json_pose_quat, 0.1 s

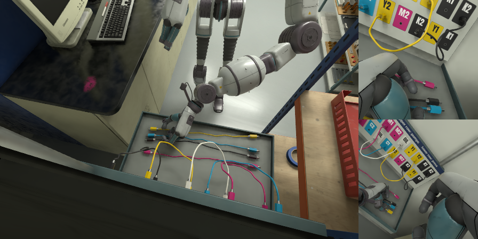R 518 -171 1131, 4 -31 -95, 99 -9 7, 17, tips 24 32 133, 25 84 135, 8 55 93. L 730 -203 827, 19 -81 -55, -97 -23 -1, 17, tips 24 -32 133, 26 -84 135, 9 -54 93. Base. Camera 1015 -30 1539, -45 -14 -88, -15 99 -7
{"right": {"position": [0.518, -0.171, 1.131], "rotation": [0.131, 0.732, 0.662, -0.090], "gripper": 0.017, "thumb": [0.024, 0.032, 0.133], "index": [0.025, 0.084, 0.135], "middle": [0.008, 0.055, 0.093]}, "left": {"position": [0.730, -0.203, 0.827], "rotation": [0.291, 0.689, -0.549, 0.372], "gripper": 0.017, "thumb": [0.024, -0.032, 0.133], "index": [0.026, -0.084, 0.135], "middle": [0.009, -0.054, 0.093]}, "base": [0.000, 0.000, 0.000]}

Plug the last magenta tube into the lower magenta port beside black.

{"right": {"rotation": [0.130, 0.732, 0.662, -0.090]}, "left": {"position": [0.774, -0.208, 0.824], "rotation": [0.288, 0.691, -0.548, 0.373], "thumb": [0.024, -0.031, 0.134], "index": [0.025, -0.085, 0.135]}}
